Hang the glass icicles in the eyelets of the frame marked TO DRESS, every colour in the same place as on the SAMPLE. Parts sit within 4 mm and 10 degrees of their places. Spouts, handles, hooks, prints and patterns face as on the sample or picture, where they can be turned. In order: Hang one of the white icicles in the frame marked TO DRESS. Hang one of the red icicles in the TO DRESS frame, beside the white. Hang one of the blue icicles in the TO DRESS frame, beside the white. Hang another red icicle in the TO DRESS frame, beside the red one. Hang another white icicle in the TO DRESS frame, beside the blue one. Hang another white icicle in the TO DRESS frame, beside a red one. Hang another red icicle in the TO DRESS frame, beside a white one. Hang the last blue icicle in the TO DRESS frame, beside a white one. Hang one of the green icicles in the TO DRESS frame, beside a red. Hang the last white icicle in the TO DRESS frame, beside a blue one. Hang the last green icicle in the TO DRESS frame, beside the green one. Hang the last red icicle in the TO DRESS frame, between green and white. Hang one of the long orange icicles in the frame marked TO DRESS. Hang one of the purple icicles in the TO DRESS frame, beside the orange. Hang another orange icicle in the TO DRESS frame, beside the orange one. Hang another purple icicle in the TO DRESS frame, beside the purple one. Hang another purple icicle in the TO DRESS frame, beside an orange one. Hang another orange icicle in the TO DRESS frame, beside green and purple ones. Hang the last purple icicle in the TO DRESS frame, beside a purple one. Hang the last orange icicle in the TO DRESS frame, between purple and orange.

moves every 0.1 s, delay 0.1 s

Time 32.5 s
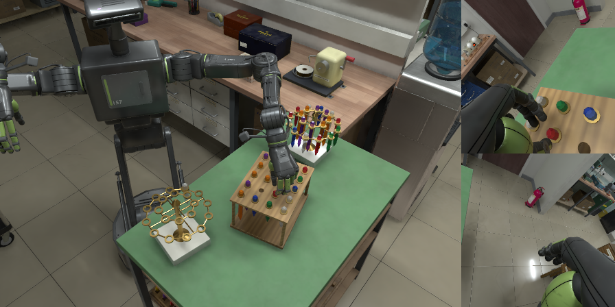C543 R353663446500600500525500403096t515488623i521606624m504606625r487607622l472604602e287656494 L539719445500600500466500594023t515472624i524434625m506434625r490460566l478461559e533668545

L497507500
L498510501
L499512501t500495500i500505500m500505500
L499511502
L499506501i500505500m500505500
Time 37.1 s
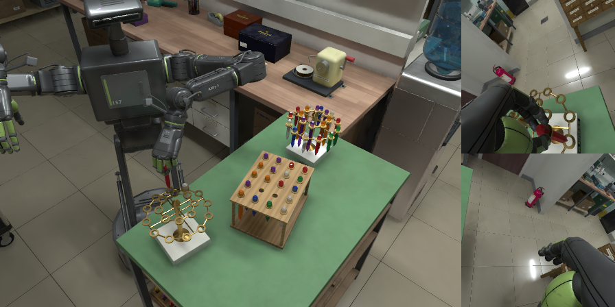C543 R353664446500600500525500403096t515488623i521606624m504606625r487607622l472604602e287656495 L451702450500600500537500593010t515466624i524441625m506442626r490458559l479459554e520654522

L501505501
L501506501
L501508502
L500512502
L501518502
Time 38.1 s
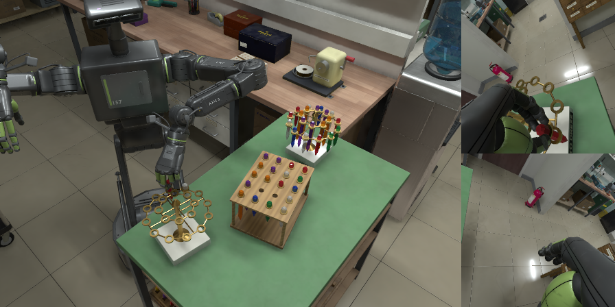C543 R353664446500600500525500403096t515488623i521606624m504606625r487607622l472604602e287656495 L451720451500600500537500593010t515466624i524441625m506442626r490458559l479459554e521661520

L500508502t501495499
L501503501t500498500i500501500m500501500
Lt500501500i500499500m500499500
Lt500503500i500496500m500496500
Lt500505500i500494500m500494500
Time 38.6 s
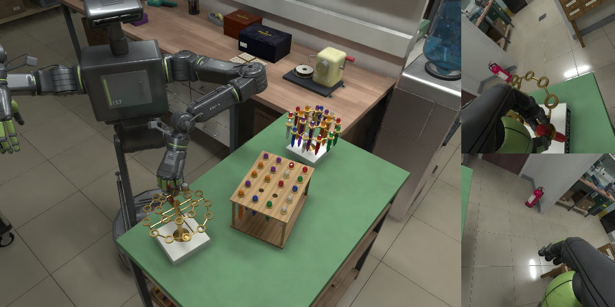C543 R353664446500600500525500403096t515488623i521606624m504606625r487607622l472604602e287656495 L452724451500600500537500593011t515467625i525441626m506441626r490458559l479459554e521664520

Lt500505500i500494500m500493500r500500502l500501502
Lt500503500m500496500r500501505l500502503
Li499499500
Lr500501503l501501503
Lr500500502
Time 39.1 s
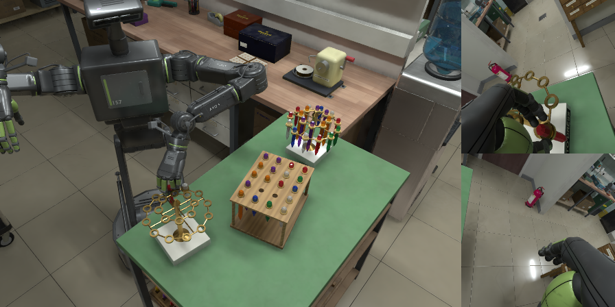C543 R353664446500600500525500403096t515488623i521606624m504606625r487607622l472604602e287656495 L452724451500600500537500593023t515472625i524434625m506434626r490459563l478461556e521664520

hold
Lt500499500l500500501
Lr500500501l500500501
L500498501t500500499i500499500
L500491501t500501500
L501483502t500501500
L504477501
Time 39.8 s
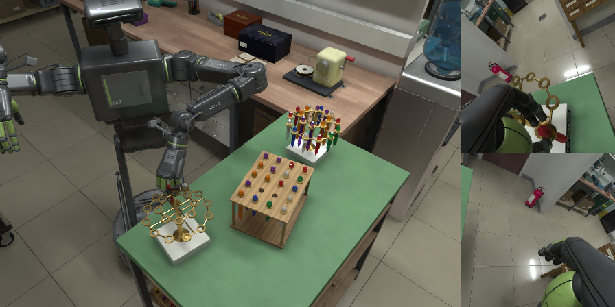C543 R353664446500600500525500403096t515488623i521606624m504606625r487607622l472604602e287656495 L452722451500600500537500593023t515472624i524434625m506434626r490460566l479461559e521663520

L509475500500498500500
L521482498500495500500
L533491497500492500500e509498516
L545498495500489500500e512502520
L553499494500487500500e512504521
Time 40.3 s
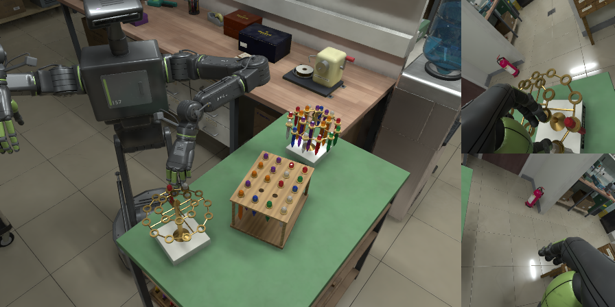C543 R353664446500600500525500403096t515488623i521606624m504606625r487607622l472604602e287656495 L462714449500600500529500596024t515473624i524434625m506434626r490460566l479461559e524660525

L556499493500487500500e511506520
L556499493500487500500e509506518
L555499493500487500500e507505515
L555499493499486500500e506504514
L555501493499486500500
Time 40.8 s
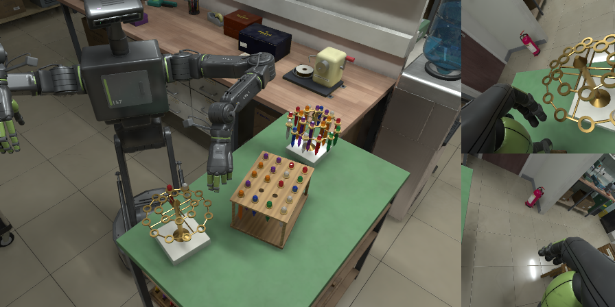C543 R353664446500600500525500403096t515488623i521606624m504606625r487607622l472604602e287656495 L492714444500600500504500600024t515473624i524434625m506434626r490460566l479461559e530663536

L554504493500487499500
L549507494500488499500
L543510495500490500500
L530510497500493500500
L518506498499495499500
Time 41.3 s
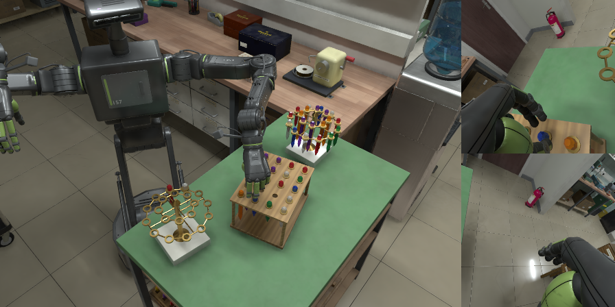C543 R353663446500600500525500403096t515488623i521606624m504606625r487607622l472604602e287656495 L519718440499600500482500598024t515473624i524434625m506434626r490460566l479461559e532666539

L507502500
L501499501
L499498501500500500500
hold
L499500501
L499503501
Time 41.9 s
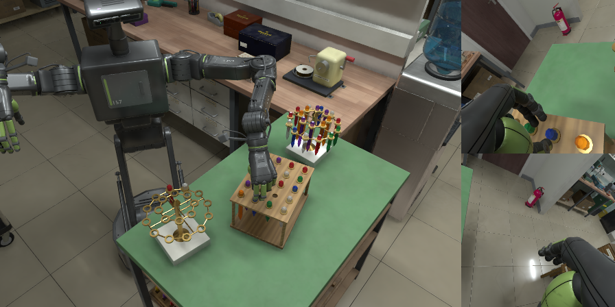C543 R353663446500600500525500403096t515488623i521606624m504606625r487607622l472604602e287656495 L522719440500600500479500598024t515473624i524434625m506434626r490460566l479461559e532667539

L499507501
L499510501e499499497
L500512501t500495500i500505500m500506500e499499497
L500509501e500503498
L499506501t500495500i500505500m500506500
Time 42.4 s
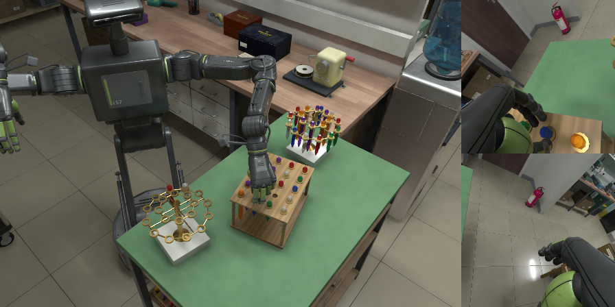C543 R353664446500600500525500403096t515488623i521606624m504606625r487607622l472604602e287656495 L522724440500600500479500598022t515472624i524434626m506435626r490460566l479461559e532667539

L499503501t500495500i500506500m500506500
Lt500496500i500505500m500506500
Lt500501500i500506500m500501500
Lt500496499i500502499m500502499
Lt501491498i499502499m500503498r500500498l500499498
